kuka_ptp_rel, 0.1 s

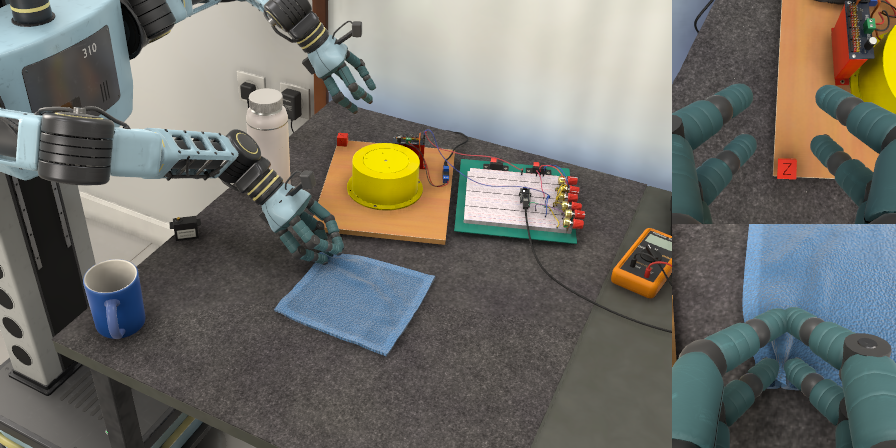R joints 99 2 -119 91 -137 64 16, 570 61 779, 76 7 -64, 10 -100 0, 0, tips 19 -3 131, 19 6 133, -19 7 131, -19 -10 131. L joints 119 100 -113 136 -123 76 -30, 447 406 876, 59 23 -78, 37 -93 0, 37, tips 19 26 131, 19 -27 131, -19 -27 131, -19 26 131. Torso joints 542. Camera 1095 -855 1627, -39 70 -60, 87 49 0

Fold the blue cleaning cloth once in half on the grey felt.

R: PTP_REL {A1 0.33, A2 0.06, A3 0.29, A4 -0.22, A5 0.50, A6 -0.11, A7 -0.56}
L: GRIP(37.1)
